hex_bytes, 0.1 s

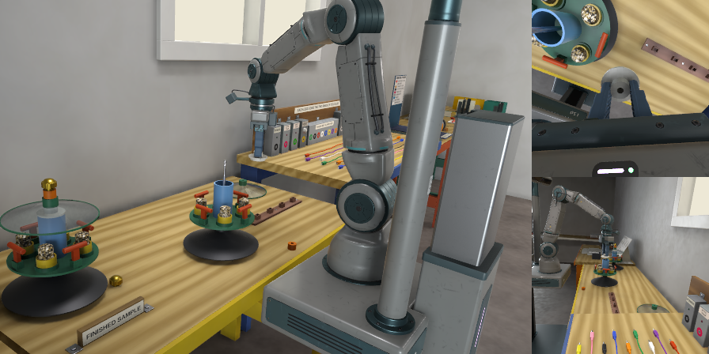R 2 308 1252, 1 100 0, 7 0 100, 25. Base. Camera 570, 2 29 96, 100 -7 0

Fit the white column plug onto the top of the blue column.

8BE713767800800800E75800800800
